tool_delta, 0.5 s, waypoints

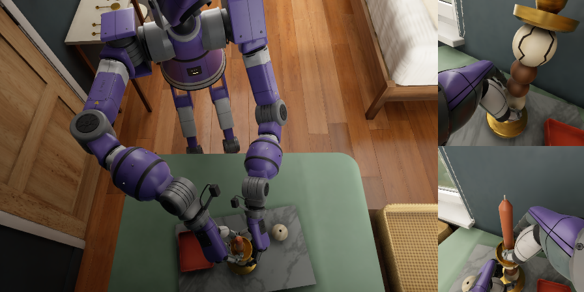R -21 789 120, 56 82 6, 10 1 -100, 12, tips 16 28 124, 15 66 125, 7 44 65, -10 41 57. L -15 966 122, -55 70 -45, -63 0 78, 29, tips 15 -17 124, 16 -77 125, 7 -45 63, -10 -43 56. Base. Camera 1828, -8 88 47, 100 9 0

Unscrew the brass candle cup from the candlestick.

R499502500515501477502t500498500i500501500m500500500r500500500 L496500504500499500485t499473494i502526494m500500500r500500500 B500500500
